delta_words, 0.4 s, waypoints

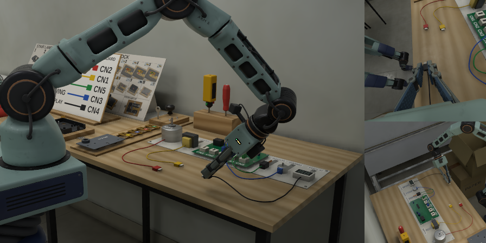R 83 431 1068, -55 74 38, 57 1 82, 15. Base. Camera 496, 0 27 96, 100 -1 0

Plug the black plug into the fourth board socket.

R right 29 up 41 away 86 tipnear 17 cw 1 tipright 23 close 15
